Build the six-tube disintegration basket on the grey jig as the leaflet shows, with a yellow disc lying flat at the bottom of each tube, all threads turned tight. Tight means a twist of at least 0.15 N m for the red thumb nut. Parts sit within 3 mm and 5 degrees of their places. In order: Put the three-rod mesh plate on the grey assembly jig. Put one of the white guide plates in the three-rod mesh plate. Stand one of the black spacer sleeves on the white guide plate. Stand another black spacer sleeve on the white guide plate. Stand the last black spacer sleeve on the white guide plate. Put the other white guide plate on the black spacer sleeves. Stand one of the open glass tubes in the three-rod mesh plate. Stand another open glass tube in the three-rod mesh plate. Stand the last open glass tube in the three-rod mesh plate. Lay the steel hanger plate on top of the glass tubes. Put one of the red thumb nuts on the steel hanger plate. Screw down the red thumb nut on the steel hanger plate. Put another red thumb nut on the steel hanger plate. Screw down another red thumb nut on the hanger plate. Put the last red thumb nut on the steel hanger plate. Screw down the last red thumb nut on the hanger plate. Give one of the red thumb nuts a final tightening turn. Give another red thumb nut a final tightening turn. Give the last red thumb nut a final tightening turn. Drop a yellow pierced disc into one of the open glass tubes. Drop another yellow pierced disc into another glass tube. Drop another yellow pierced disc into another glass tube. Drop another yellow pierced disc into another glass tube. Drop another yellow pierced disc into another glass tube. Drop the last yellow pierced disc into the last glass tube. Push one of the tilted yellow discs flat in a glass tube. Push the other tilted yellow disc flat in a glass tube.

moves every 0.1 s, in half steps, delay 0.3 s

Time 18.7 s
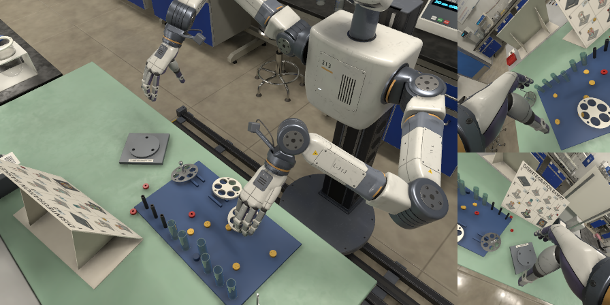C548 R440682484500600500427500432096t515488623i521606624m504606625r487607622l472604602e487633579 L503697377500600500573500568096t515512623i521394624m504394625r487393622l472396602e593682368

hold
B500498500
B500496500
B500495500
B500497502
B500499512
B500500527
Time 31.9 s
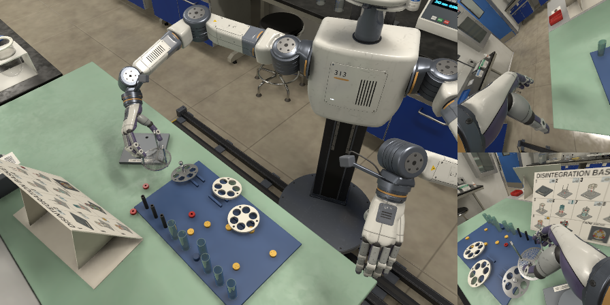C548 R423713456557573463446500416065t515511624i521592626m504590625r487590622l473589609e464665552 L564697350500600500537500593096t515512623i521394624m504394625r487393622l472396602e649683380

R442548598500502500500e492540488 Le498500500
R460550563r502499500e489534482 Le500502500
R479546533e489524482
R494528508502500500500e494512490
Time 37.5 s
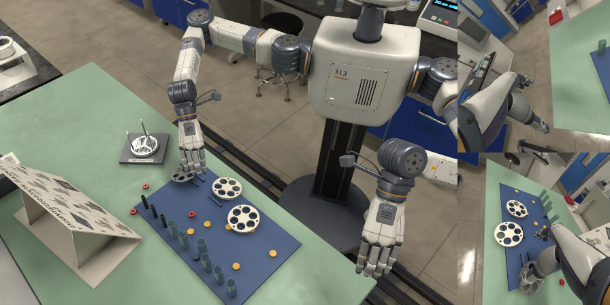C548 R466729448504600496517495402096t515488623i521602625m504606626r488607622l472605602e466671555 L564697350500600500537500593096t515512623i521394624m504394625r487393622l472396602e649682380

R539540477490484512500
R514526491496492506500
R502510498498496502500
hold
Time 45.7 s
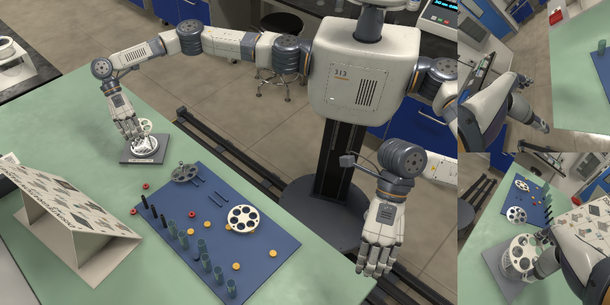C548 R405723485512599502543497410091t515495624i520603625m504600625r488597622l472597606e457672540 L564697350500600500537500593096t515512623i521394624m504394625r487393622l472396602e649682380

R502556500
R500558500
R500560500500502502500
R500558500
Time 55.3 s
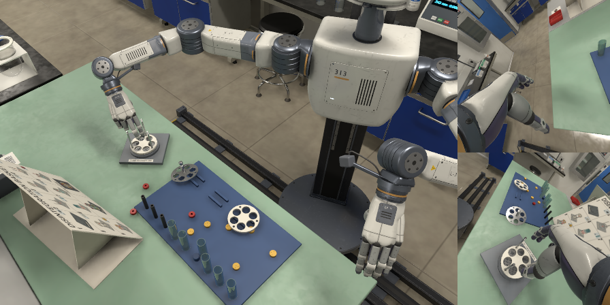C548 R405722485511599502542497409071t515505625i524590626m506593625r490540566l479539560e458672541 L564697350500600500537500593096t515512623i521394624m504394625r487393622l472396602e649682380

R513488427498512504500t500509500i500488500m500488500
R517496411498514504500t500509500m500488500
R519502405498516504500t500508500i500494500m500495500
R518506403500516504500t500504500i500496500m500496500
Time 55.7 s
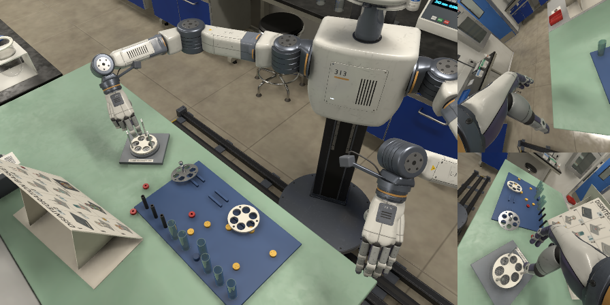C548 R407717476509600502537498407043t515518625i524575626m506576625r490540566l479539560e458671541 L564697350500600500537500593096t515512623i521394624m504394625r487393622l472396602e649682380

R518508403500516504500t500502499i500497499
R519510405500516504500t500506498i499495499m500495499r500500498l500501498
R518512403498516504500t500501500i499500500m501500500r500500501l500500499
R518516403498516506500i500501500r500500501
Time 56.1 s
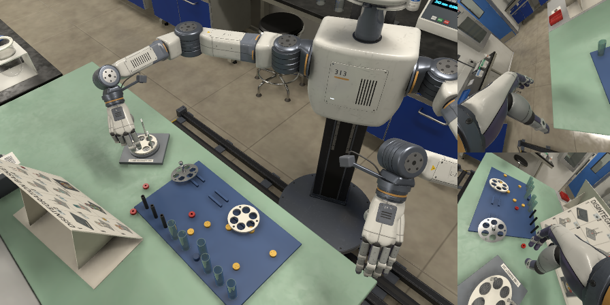C548 R410717458507600501528499404026t515526625i524567626m506568625r490540566l479539560e456672536 L564697350500600500537500593096t515512623i521394624m504394625r487393622l472396602e649682380

R519520405498516506500r500500501
R519524411500514506500e488500452 Le500502500
R517526417500514504500
R513528429500512504500
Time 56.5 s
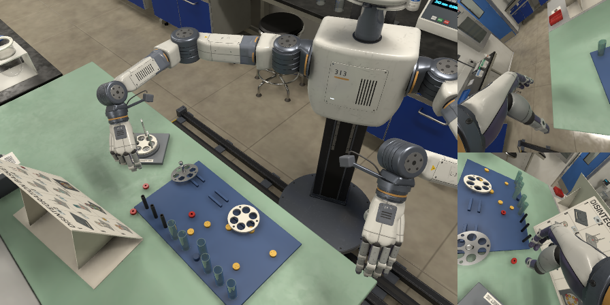C548 R414720439504600500517499401024t515527624i523566625m507567625r490540566l478539559e454673529 L564697350500600500537500593096t515512623i521394624m504394625r487393622l472396602e649682380

R512532444500510504500
R507530462500508502500
R503528478500506502500
R500518492
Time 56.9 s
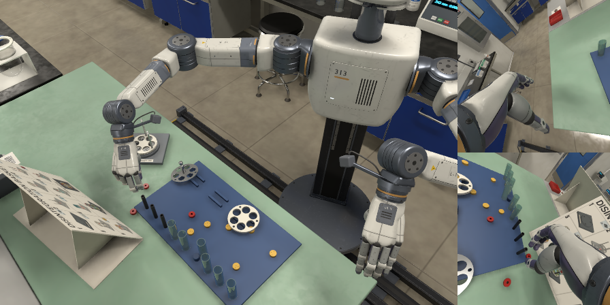C548 R417725424501600500508500400025t515527625i524567625m507567625r490540566l478539559e452673519 L564697350500600500537500593096t515512623i521394624m504394625r487393622l472396602e649683380

hold
hold
hold
R502514500
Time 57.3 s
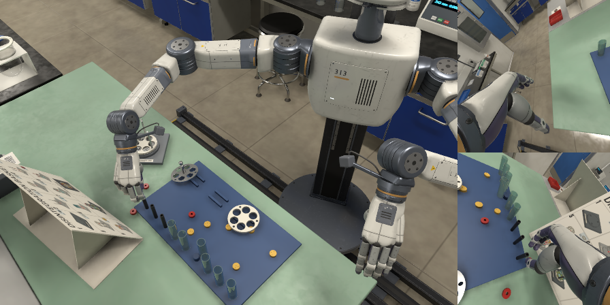C548 R418730420500600500505500400025t515527625i524567625m507567625r490540566l478539559e451674515 L564697350500600500537500593096t515512623i521394624m504394625r487393622l472396602e649683380

R502530500498500500500
R502540500
R500540500
R500536500
R500530500
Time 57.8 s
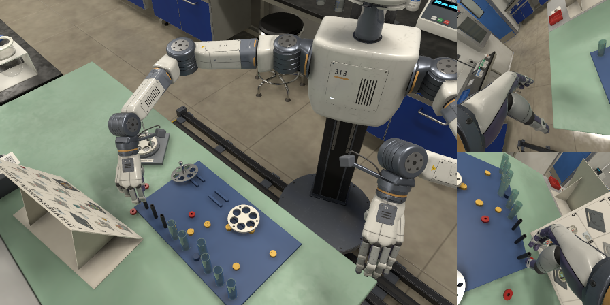C548 R418733420500600500505500400025t515527625i524567625m507567625r490540566l478539559e451675515 L564697350500600500537500593096t515512623i521394624m504394625r487393622l472396602e649683380

R498518500
hold
hold
hold
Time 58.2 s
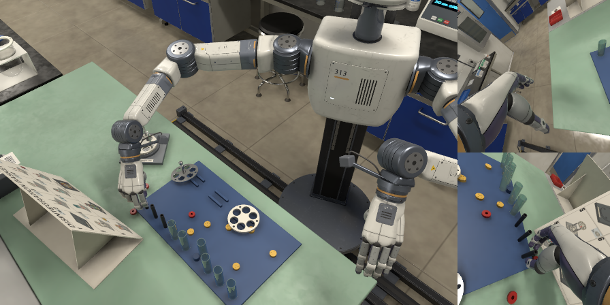C548 R418740420500600499505499400025t515527625i524567625m507567625r490540566l478539559e451677515 L564697350500600500537500593096t515512623i521394624m504394625r487393622l472396602e649683380

Rt500506500i500497501m500495500
hold
Rt500506500i500495500m499495500
Rt500505500i500493500m500495500
Rt500505500i500494500m500495500
Rt500505500i500494500m500495500
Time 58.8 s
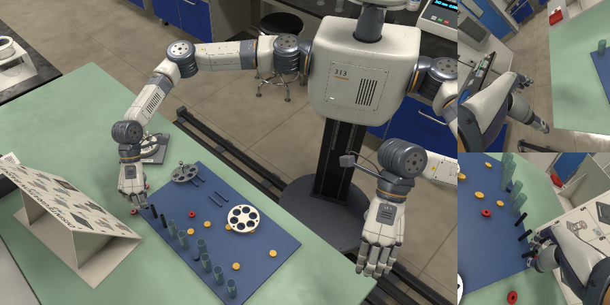C548 R418740420500600499505499400018t515531625i524565626m507563625r490540566l478539559e451677515 L564697350500600500537500593096t515512623i521394624m504394625r487393622l472396602e649683380

Rt500505500i500493500m500494500
Rt500500499i500498499m500494499
Rt500506498i499497499m500498499
Rt501511496i499497498m499498498r500500498l501501498
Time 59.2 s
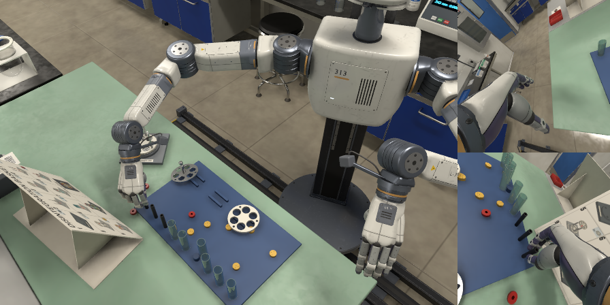C548 R418740420500600499505499400006t515536625i524558626m507558626r490540566l478539559e451677515 L564697350500600500537500593096t515512623i521394624m504394625r487393622l472396602e649683380

Rm499499498r500500497
Rt500510497i499495498m500497498r500500497l501501497
Rr500500497
Ri499494498r500500497l500500498
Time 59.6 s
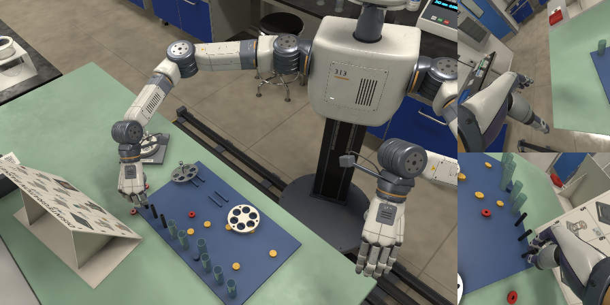C548 R418740420500600499505499400003t516538624i524556626m506556625r490540565l479539558e451677515 L564697350500600500537500593096t515512623i521394624m504394625r487393622l472396602e649683380

Rr500500497l500500498
hold
Rr500501497l500501498
Rl501499500
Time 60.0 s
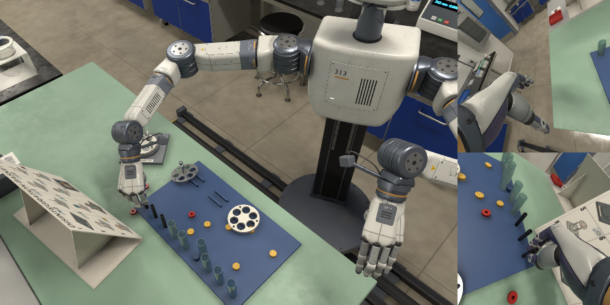C548 R418740420500600499505499400002t516538624i524556626m507556625r490540561l479540555e451677515 L564697350500600500537500593096t515512623i521394624m504394625r487393622l472396602e649683380

Rl501499500
Rr500500499
Rl501499500
hold
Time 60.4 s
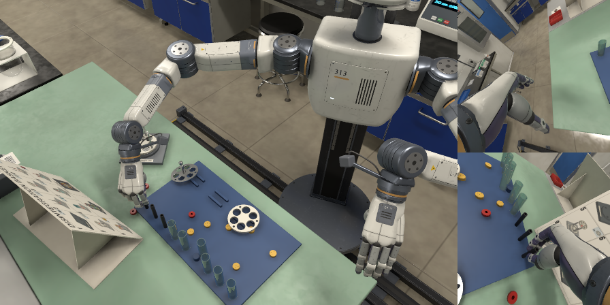C548 R418740420500600499505499400002t515538624i525556626m507556625r490541558l479539554e451677515 L564697350500600500537500593096t515512623i521394624m504394625r487393622l472396602e649683380

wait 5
R500478500
R500456504
R493440522500506500500
R486436547500512500500
R475436575500518500500
R470436597500522500500
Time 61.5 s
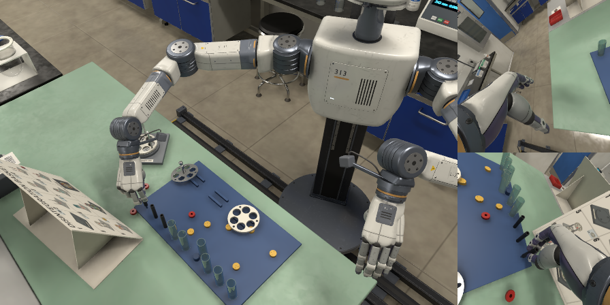C548 R418735420500600499505499400002t515538624i525556626m507556625r491541558l479538554e451676515 L564697350500600500537500593096t515512623i521394624m504394625r487393622l472396602e649683380

R464438611502524500500
R462442617502522498500
R460448620500522498500e529496579
R460452620500522500500e531504575
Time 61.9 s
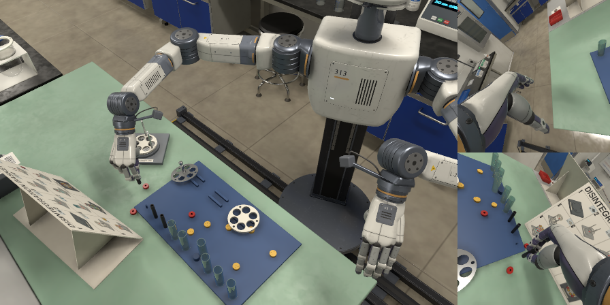C548 R412721438500600499490499401002t515538624i525556626m507556625r491541558l479538554e455672532 L564697350500600500537500593096t515512623i521394624m504394625r487393622l472396602e649683380

R460456622500524500500e533506569
R460462620502524500500e532502561
R464476611502522500500e530502553
R469490593502516500500e525502539
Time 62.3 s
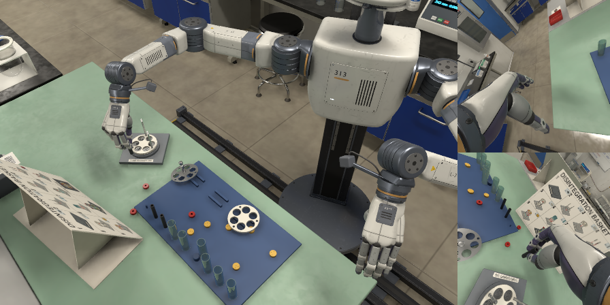C548 R405712459500600499477499403002t515538624i525556626m507556625r491541558l479538554e459672544 L564697350500600500537500593096t515512623i521394624m504394625r487393622l472396602e649683380

R480510561500510500500e517502527
R489522530500506500500e511502516
R496522510e504502508
Re500500502
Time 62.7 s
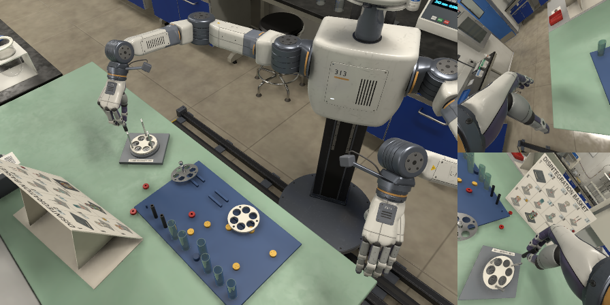C548 R398708479500600500464500407002t515538624i525556626m507556625r491541558l479538554e465672554 L564697350500600500537500593096t515512623i521394624m504394625r487393622l472396602e649683380

hold
hold
hold
R500500500498500498500
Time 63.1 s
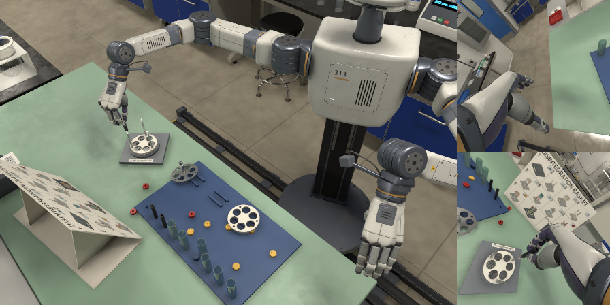C548 R397711482500600500462500407002t515538624i525556626m507556625r491541558l479538554e467672556 L564697350500600500537500593096t515512623i521394624m504394625r487393622l472396602e649683380

R498502504494500498500
R498504506494500498500
R498508504
R500508500
R500510498
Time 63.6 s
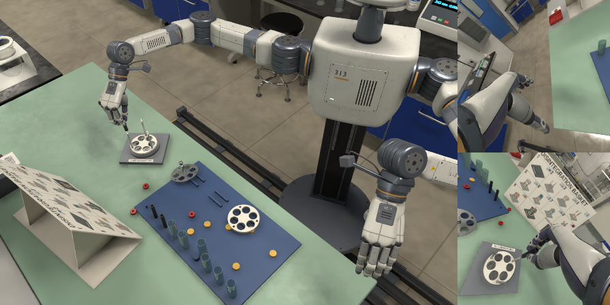C548 R397711482501600497462498407002t515538624i525556626m507556625r491541558l479538554e467672556 L564697350500600500537500593096t515512623i521394624m504394625r487393622l472396602e649683380

R500508500
R500508500
R500508500
R500508500
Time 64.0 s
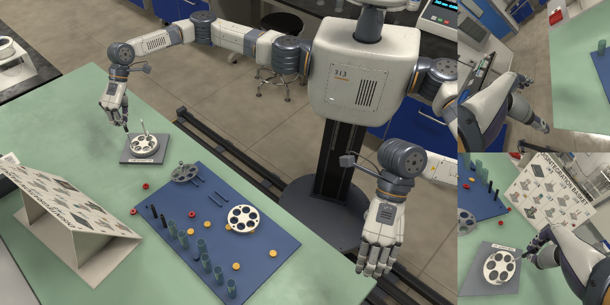C548 R397713482501600497462497407002t515538624i525556626m507556625r491541558l479538554e467673557 L564697350500600500537500593096t515512623i521394624m504394625r487393622l472396602e649683380

R500506500
R500504500
hold
hold
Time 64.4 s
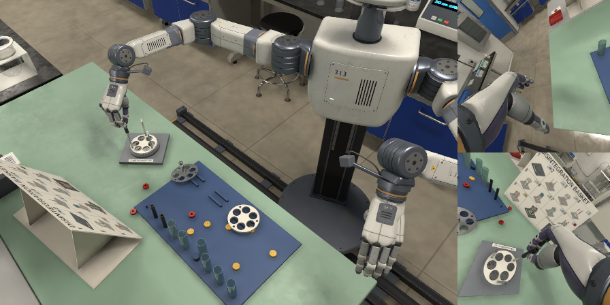C548 R397715482501600497462497407002t515538624i525556626m507556625r491541558l479538554e467673557 L564697350500600500537500593096t515512623i521394624m504394625r487393622l472396602e649683380

hold
R500516500
R500534500498500500500
R500550502
R500554502
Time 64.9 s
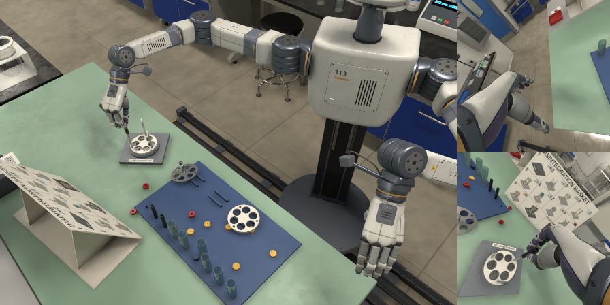C548 R397715482501600497462497407002t515538624i525556626m507556625r491541558l479538554e467673557 L564697350500600500537500593096t515512623i521394624m504394625r487393622l472396602e649683380

R500554500
R500552500
R500548500
R500538500
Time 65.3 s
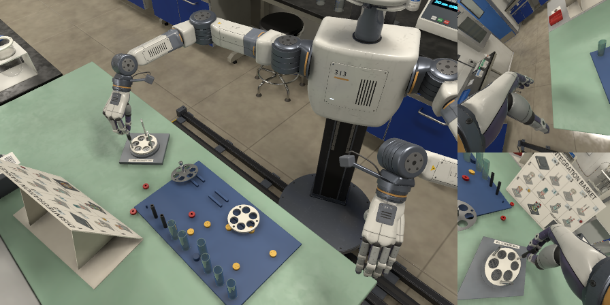C548 R397724482501600496462497407002t515538624i525556626m507556625r491541558l479538554e468673557 L564697350500600500537500593096t515512623i521394624m504394625r487393622l472396602e649683380

R500522500
hold
hold
R500500500
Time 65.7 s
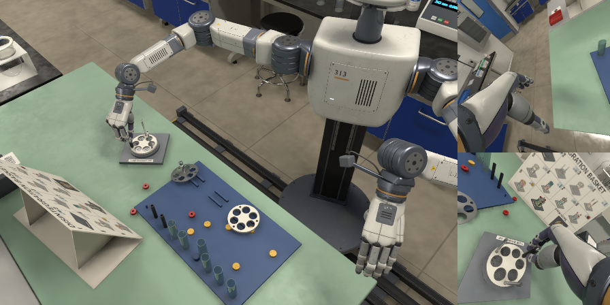C548 R397733482501600496462497407002t515538624i525556626m507556625r491541558l479538554e467673557 L564697350500600500537500593096t515512623i521394624m504394625r487393622l472396602e649683380

hold
Rt500505499i499497499m500498499l500500501
Rt501500500i500499500m500499500l500500501
Rt500498500i500502500m500502500l501500500
Rt500496500i500504500m500505500l500500499
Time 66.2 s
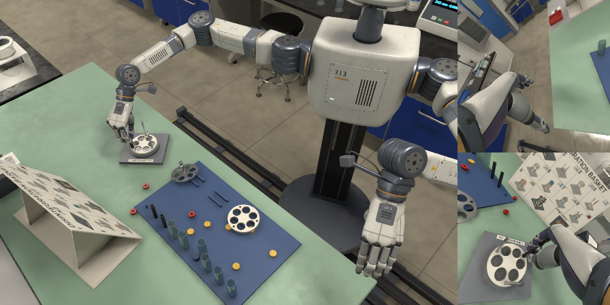C548 R397734482501600496462496407002t515538624i525556626m507556625r491541558l479538554e467673557 L564697350500600500537500593096t515512623i521394624m504394625r487393622l472396602e649683380

Rt499490500i501513500m500511500r500500502l500500501
Ri499510500l500500503
Rr499501504
Ri499501499m500501500r499500504
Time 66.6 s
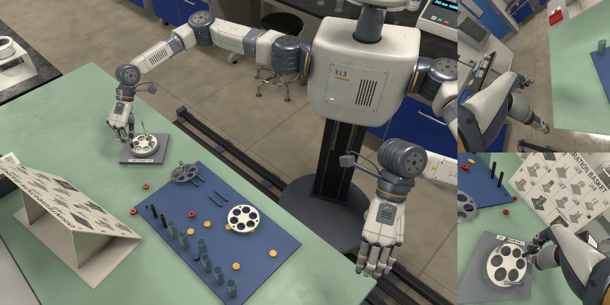C548 R397734482501600496462496407007t516535625i525558626m507558625r491541558l479538554e467673557 L564697350500600500537500593096t515512623i521394624m504394625r487393622l472396602e649683380

Ri500499500r500500504l500500502
Rr500500502
Rr500500502
Rr500500502l500500501
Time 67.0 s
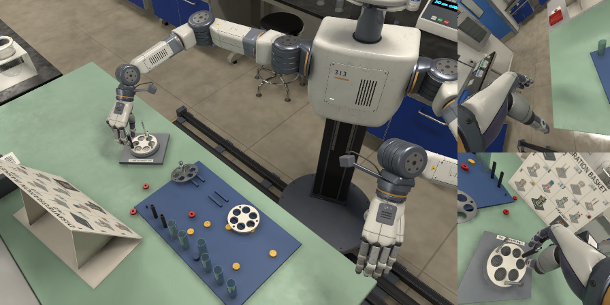C548 R397733482501600496462496407025t515527625i524567625m507567625r490541562l479538557e467673557 L564697350500600500537500593096t515512623i521394624m504394625r487393622l472396602e649683380

hold
Rl500501501
hold
R500496500
R500474500
R500448500e504504504
R502428498
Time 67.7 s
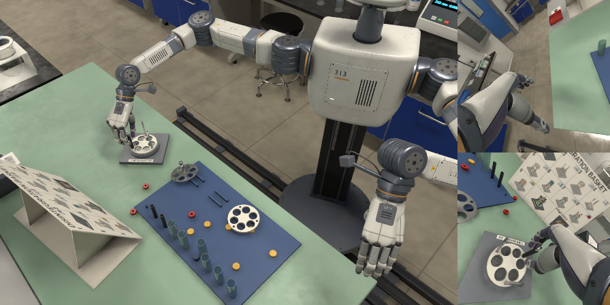C548 R397733482501600496462496407025t515526625i524567626m507567625r490541566l478539559e467673557 L564697350500600500537500593096t515512623i521394624m504394625r487393622l472396602e649683380

R504424492
R513440468
R524462437502500500500
R538482401
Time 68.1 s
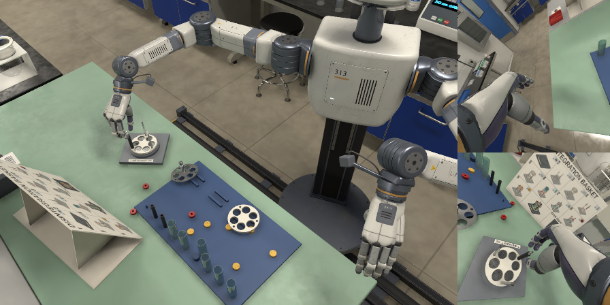C548 R397721482501600496462496407025t515526625i524567626m507567625r490541566l478539559e468673557 L564697350500600500537500593096t515512623i521394624m504394625r487393622l472396602e649683380

R548494380502500500500
R553502368502500500500
R553508368
R553512366502500500500
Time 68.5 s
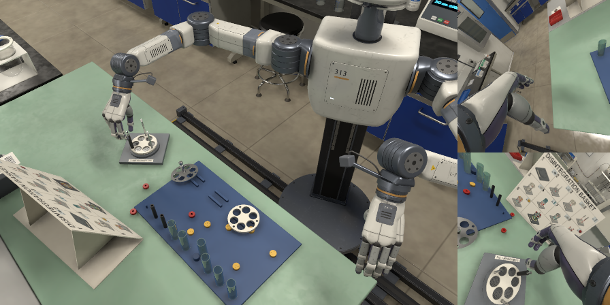C548 R403716468501600497462497407025t515526625i524567626m507567625r490541566l478539559e465672554 L564697350500600500537500593096t515512623i521394624m504394625r487393622l472396602e649683380

R553518368
R553522368502500500500
R553526372
R550532380502500502500
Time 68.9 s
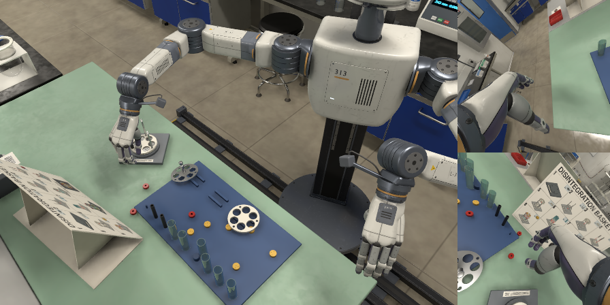C548 R413718443501600498462499407025t515526625i524567626m507567625r490541566l478539559e458671542 L564697350500600500537500593096t515512623i521394624m504394625r487393622l472396602e649683380

R544536394
R529540425
R517538459e495502464
R505526486
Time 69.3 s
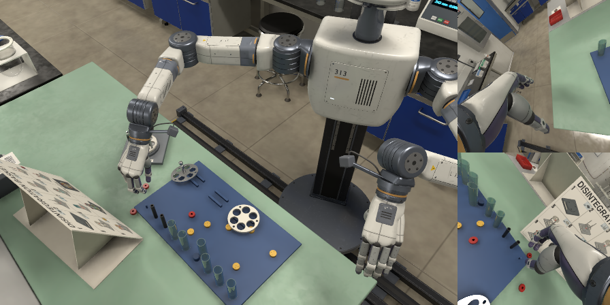C548 R424724416500600500462500407025t515526625i524567626m507567625r490541566l478539559e452673519 L564697350500600500537500593096t515512623i521394624m504394625r487393622l472396602e649683380

hold
hold
hold
hold
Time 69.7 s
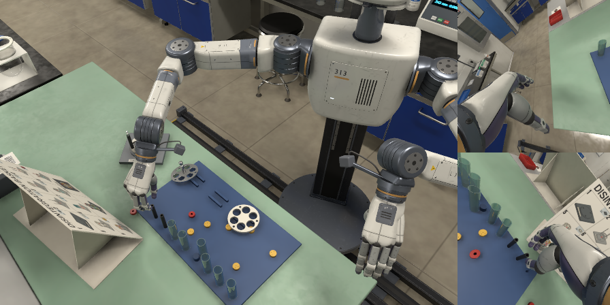C548 R426729410500600500462500407025t515526625i524567626m507567625r490541566l478539559e451674514 L564697350500600500537500593096t515512623i521394624m504394625r487393622l472396602e649683380

R498514502
R498528504
R498542502
R500542500
R500538500
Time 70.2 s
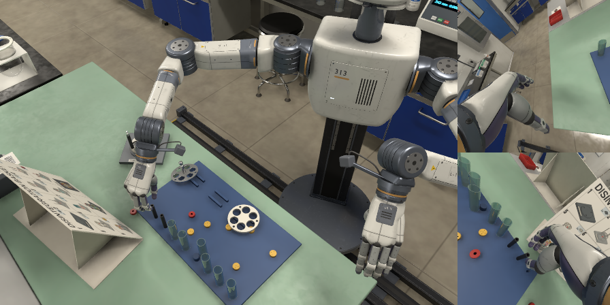C548 R426731411500600500462500407025t515526625i524567626m507567625r490541566l478539559e451674514 L564697350500600500537500593096t515512623i521394624m504394625r487393622l472396602e649683380

R500530500
R500518500
R500506500
hold
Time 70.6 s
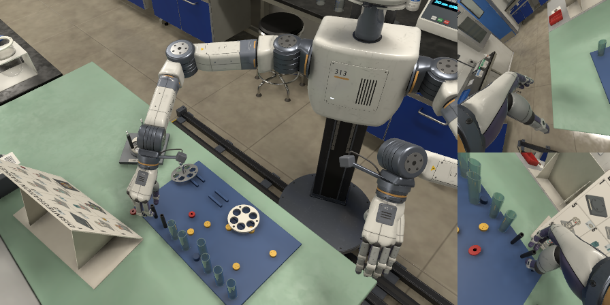C548 R426739411500600500462500407025t515526625i524567626m507567625r490541566l478539559e451676513 L564697350500600500537500593096t515512623i521394624m504394625r487393622l472396602e649683380

hold
Rt500507500i500494500m500495500
hold
Ri500493499m500495500
Rt500506499i500493499m500495500
Rt500505500i500494500m500495500
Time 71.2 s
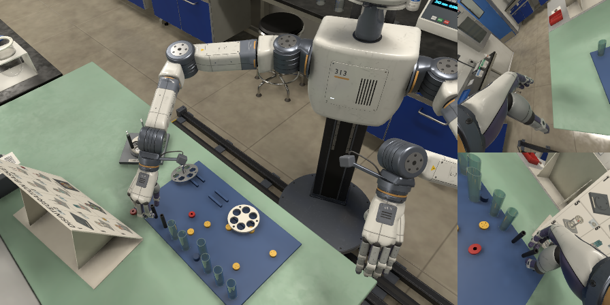C548 R426740411500600500462500407022t515528625i524565626m507566625r490541566l478539559e451676513 L564697350500600500537500593096t515512623i521394624m504394625r487393622l472396602e649683380

Rt500505500i500496500m500495500
Rt500501500i500497500m500495500
Rt500499500i499500500m500495500
Rt501505498i499498499m499499499
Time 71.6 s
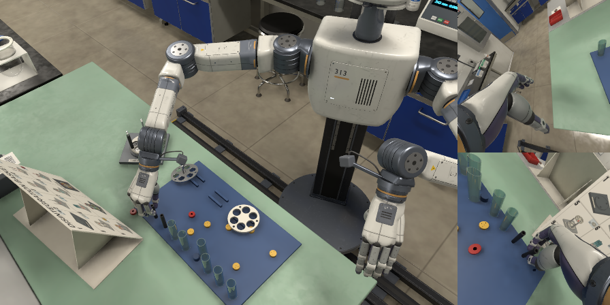C548 R426740411500600500462500407007t515536624i524556625m507559625r490541566l478539559e451676513 L564697350500600500537500593096t515512623i521394624m504394625r487393622l472396602e649683380

Rt501511497i499496499m499499499r500500499l501500499
Rt501512496m500499498r500500497l501500497
Rt501509497i499495498m500497498
Rt501508498m500496498r500500497l501500497
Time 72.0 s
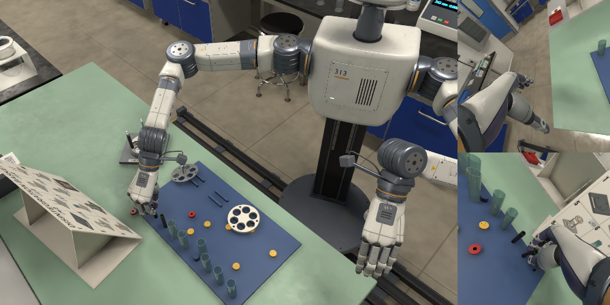C548 R426740411500600500462500407005t515535625i524555626m507555626r490541566l478539559e451676513 L564697350500600500537500593096t515512623i521394624m504394625r487393622l472396602e649683380

Rt501507498r500500497
Rl500500498
Rt501508498r500500497l500500498
hold
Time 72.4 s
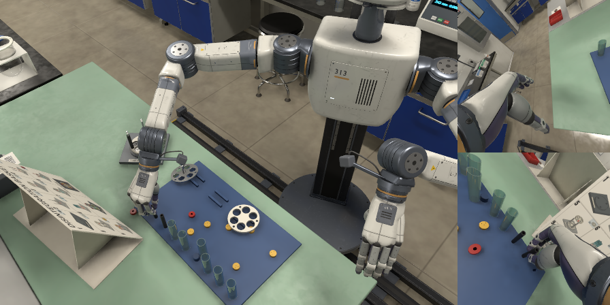C548 R426740411500600500462500407002t515538624i524555626m506556625r490541563l479539556e451676513 L564697350500600500537500593096t515512623i521394624m504394625r487393622l472396602e649683380

Rt501509497r500501498l501499500
hold
hold
hold
hold
